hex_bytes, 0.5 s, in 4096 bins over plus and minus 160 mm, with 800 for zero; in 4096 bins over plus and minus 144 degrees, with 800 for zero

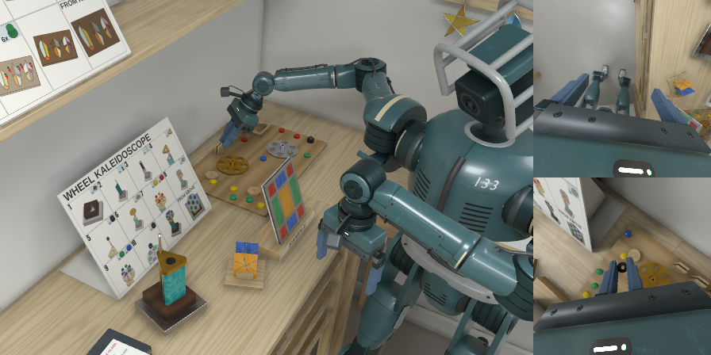R -61 990 1506, -50 85 -19, -36 -1 93, 16. L 198 806 809, 0 100 0, -69 0 72, 110. Base. Camera 1145, 4 60 80, 100 -6 0

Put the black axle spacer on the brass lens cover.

BA726787B7E77FD829FFF800800800800800800000800800800
